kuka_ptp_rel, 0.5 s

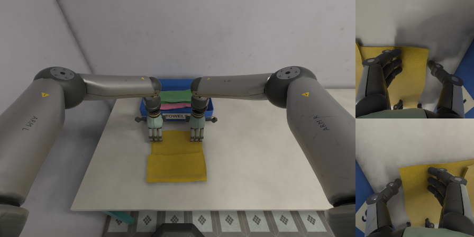R joints 93 10 -122 68 -62 17 -30, 600 -95 20, -6 1 -100, -100 0 6, 56, tips 0 -38 145, 23 36 147, 0 36 147, -23 36 147. L joints 93 11 -122 68 -63 16 -31, 602 110 20, -6 0 -100, 100 0 -6, 56, tips 0 38 145, 23 -36 147, 0 -36 147, -23 -36 147. Torso joints 741. Base. Head 0 48. Camera 136 0 666, 67 0 -75, 0 -100 0

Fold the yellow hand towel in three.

R: PTP_REL {A1 0.00, A2 0.42, A3 0.20, A4 0.96, A5 -0.13, A6 -0.34, A7 0.36}
R: GRIP(30.3)
R: SET_thumb({thumb_x 0.0, thumb_y 15.2, thumb_z -2.6})
R: SET_index({index_x 0.0, index_y -8.7, index_z -1.1})
R: SET_middle({middle_x 0.0, middle_y -8.8, middle_z -1.1})
R: SET_ring({ring_x 0.0, ring_y -8.9, ring_z -1.1})
L: PTP_REL {A1 0.02, A2 0.56, A3 0.26, A4 1.40, A5 0.02, A6 -0.70, A7 0.66}
L: GRIP(30.0)
L: SET_thumb({thumb_x 0.0, thumb_y -15.7, thumb_z -3.6})
L: SET_index({index_x 0.0, index_y 8.6, index_z -1.2})
L: SET_middle({middle_x 0.0, middle_y 8.8, middle_z -1.2})
L: SET_ring({ring_x 0.0, ring_y 9.0, ring_z -1.1})
